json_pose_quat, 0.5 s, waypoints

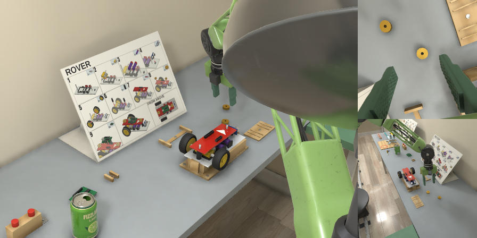R 1034 -177 900, 11 -22 -97, -91 -42 -1, 64. Base. Camera -384 533 1794, 79 -31 -53, -34 -94 4
{"arm": {"position": [1.034, -0.177, 0.900], "rotation": [0.063, 0.835, -0.536, 0.109], "gripper": 0.064}, "base": [0.000, 0.000, 0.000]}

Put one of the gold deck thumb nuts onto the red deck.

{"arm": {"position": [1.119, -0.229, 0.844], "rotation": [0.003, 0.824, -0.567, 0.004]}}
